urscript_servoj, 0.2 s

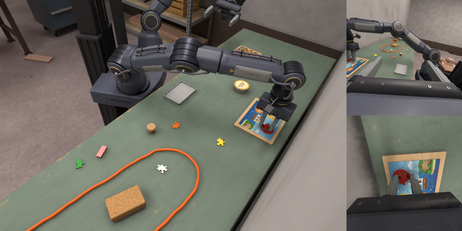R joints 14 58 19 36 -36 87 113, 652 -338 28, 0 0 -100, -90 43 0, 28. L joints 16 30 21 92 52 90 70, 415 50 235, -35 -93 -7, -93 34 10, 110. Torso joints 395. Base. Camera 418 -929 638, -13 67 -73, 98 21 1
servoj([0.2441, 1.0139, 0.3366, 0.6214, -0.6299, 1.5179, 1.9804]) # right
rq_move(191) # right
servoj([0.2862, 0.5218, 0.3661, 1.6058, 0.8994, 1.5767, 1.2262]) # left
rq_move(0) # left
set_torso([0.395])
set_base([0.000, 0.000, 0.0000])

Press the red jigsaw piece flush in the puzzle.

servoj([0.2407, 1.0267, 0.3339, 0.6087, -0.6309, 1.5146, 1.9790]) # right
rq_move(193) # right
